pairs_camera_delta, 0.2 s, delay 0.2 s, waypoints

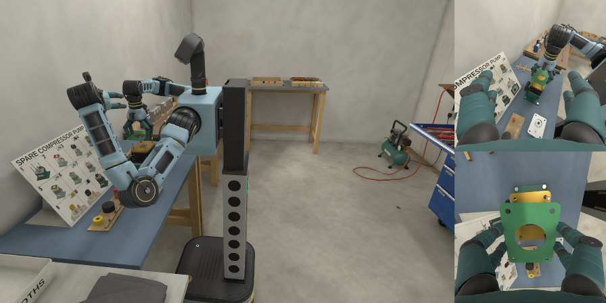R -410 -76 1259, -1 90 43, 98 8 -16, 76, tips 18 -46 131, 19 46 131, -19 46 131, -19 -46 131. L -438 -162 949, -22 -5 97, 94 -28 20, 112, tips 19 66 131, 19 -66 131, -19 -66 131, -19 66 131. Base. Camera 667, 0 -91 -42

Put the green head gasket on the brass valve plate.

R: position x=+4 y=+7 z=-4 rotation rx=-0.1 ry=-4.0 rz=-2.0 grip=-15 thumb thumb_x=+0 thumb_y=+12 thumb_z=+0 index index_x=+0 index_y=-20 index_z=-1 middle middle_x=+0 middle_y=-20 middle_z=-1 ring ring_x=+0 ring_y=+20 ring_z=-1 | L: position x=+0 y=+0 z=+0 rotation rx=+0.0 ry=+0.0 rz=+0.0 | base forward=+0 left=+0 turn_left=+0.0
